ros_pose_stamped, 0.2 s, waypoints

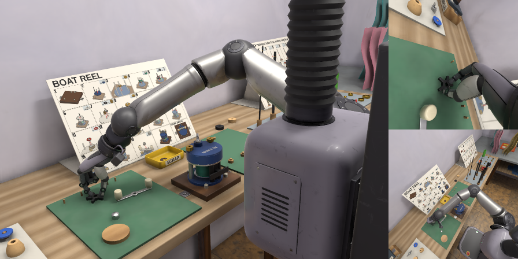R 533 107 14, 0 0 -100, 75 66 0, 6, tips 13 26 104, 13 53 105, 6 37 54, -9 35 49. Base. Camera -158 409 429, 69 -64 -35, -69 -72 -5
pose: {position: {x: 0.5332, y: 0.1069, z: 0.0138}, orientation: {x: 0.414, y: 0.910, z: -0.002, w: 0.000}}
gripper: {position: 0.0059}
thumb: {thumb_x: 0.0129, thumb_y: 0.0263, thumb_z: 0.1041}
index: {index_x: 0.0129, index_y: 0.0530, index_z: 0.1050}
middle: {middle_x: 0.0057, middle_y: 0.0367, middle_z: 0.0540}
ring: {ring_x: -0.0087, ring_y: 0.0347, ring_z: 0.0486}
base: {forward: 0.0000, left: 0.0000, turn_left: 0.000}

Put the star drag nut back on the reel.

pose: {position: {x: 0.5338, y: 0.1065, z: 0.0132}, orientation: {x: 0.414, y: 0.910, z: -0.002, w: 0.000}}
gripper: {position: 0.0092}
thumb: {thumb_x: 0.0129, thumb_y: 0.0248, thumb_z: 0.1041}
index: {index_x: 0.0130, index_y: 0.0545, index_z: 0.1050}
middle: {middle_x: 0.0057, middle_y: 0.0368, middle_z: 0.0553}
ring: {ring_x: -0.0087, ring_y: 0.0337, ring_z: 0.0496}
base: {forward: 0.0000, left: -0.0001, turn_left: 0.000}
